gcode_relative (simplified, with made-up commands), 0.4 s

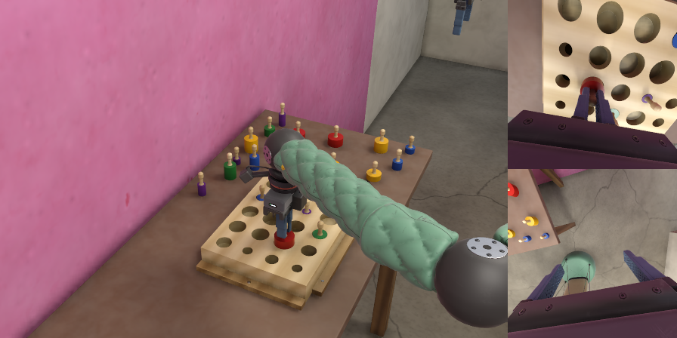R 635 -275 317, 0 0 -100, 14 -99 0, 110. L 695 544 90, 0 0 -100, 14 -99 0, 13. Camera 158 1380 942, 49 -66 -57, -81 -59 -1

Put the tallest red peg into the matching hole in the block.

T1 G91 G1 X0.1 Y-0.1 Z-0.1
T2 G91 G1 X-0.2 Y0.1 Z-18.1 A0.0 B0.0 C0.0 S0.0
